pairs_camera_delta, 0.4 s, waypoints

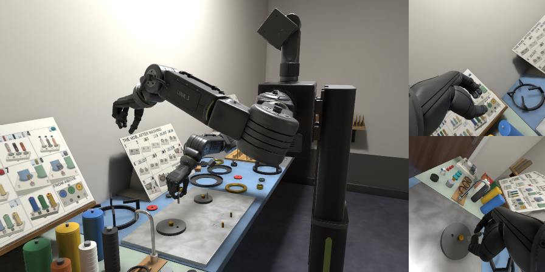R -92 217 1064, -9 97 21, -66 10 -74, 0, tips 15 29 90, 16 45 92, 5 37 55, -9 35 49, -18 34 45. L -214 -25 848, -28 87 40, 76 46 -47, 22, tips 13 -22 104, 20 -56 105, 5 -56 105, -8 -34 55, -18 -33 50. Base. Camera 555, 0 -98 -21

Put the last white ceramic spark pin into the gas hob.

R: position x=-2 y=+60 z=-16 rotation rx=-0.4 ry=-0.8 rz=-0.2 thumb thumb_x=+0 thumb_y=+3 thumb_z=-1 index index_x=+1 index_y=-4 index_z=-2 middle middle_x=+0 middle_y=+0 middle_z=+0 ring ring_x=+0 ring_y=+0 ring_z=+0 little little_x=+0 little_y=+0 little_z=+0 | L: position x=+0 y=+0 z=+0 grip=-1 thumb thumb_x=+0 thumb_y=+0 thumb_z=+0 middle middle_x=+0 middle_y=+0 middle_z=-1 ring ring_x=+0 ring_y=+0 ring_z=+0 little little_x=+0 little_y=+0 little_z=+0 | base forward=+0 left=+0 turn_left=+0.0
